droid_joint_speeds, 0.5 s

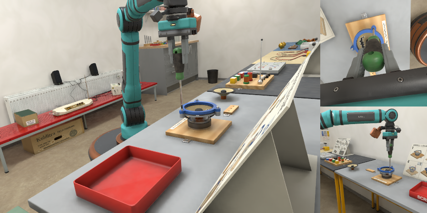R joints 13 14 75 0 91 -125, 776 -168 260, 0 1 -100, -93 -38 -1, 31. Camera 1368 -647 346, -80 53 -30, 57 82 -8

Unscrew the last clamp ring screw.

[0.00, 0.00, 0.00, 0.00, 0.00, -0.53, 0.80]
